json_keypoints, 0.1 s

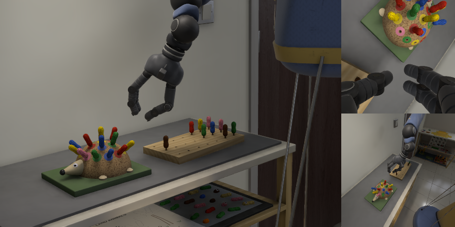R 589 -343 964, 48 4 -88, 87 10 48, 17, tips 0 -20 177, 15 19 178, -15 20 178. Base. Camera 55 1146 1357, 28 -93 -25, -96 -28 -3
{"arm": {"points": [531.8, -348.2, 1069.0, 573.0, -344.7, 954.8, 605.5, -341.0, 972.7], "thumb": [0.0, -20.3, 176.6], "index": [15.2, 19.1, 178.2], "middle": [-15.2, 19.8, 177.9]}, "base": [0.0, 0.0, 0.000]}

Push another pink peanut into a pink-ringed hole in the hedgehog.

{"arm": {"points": [507.0, -387.3, 1066.8, 543.4, -391.2, 951.0, 577.0, -387.4, 967.5], "thumb": [0.0, -20.4, 176.5], "index": [15.2, 18.5, 178.1], "middle": [-15.2, 19.6, 177.9]}, "base": [0.0, 0.0, -0.001]}
